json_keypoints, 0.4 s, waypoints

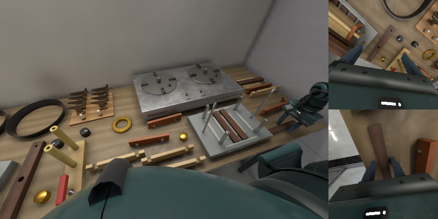R 258 -671 820, 0 0 -100, 100 3 0, 43. L 451 430 1038, 0 0 -100, 32 -95 0, 110. Base. Head -18 48. Camera 104 -24 1317, 64 -21 -74, -31 -95 0
{"right": {"points": [258.2, -671.2, 939.9, 226.3, -672.5, 820.0, 289.0, -670.5, 819.7]}, "left": {"points": [450.4, 430.0, 1157.6, 471.6, 368.7, 1037.6, 429.8, 491.8, 1037.7]}, "base": [0.0, 0.0, 0.000], "head": [-0.314, 0.837]}

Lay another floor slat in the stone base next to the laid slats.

{"right": {"points": [258.1, -671.8, 939.2, 246.3, -672.5, 819.3, 269.1, -671.8, 819.2]}, "left": {"points": [450.5, 430.2, 1157.3, 471.7, 368.8, 1037.2, 429.9, 491.9, 1037.4]}, "base": [-0.1, -0.1, 0.000]}
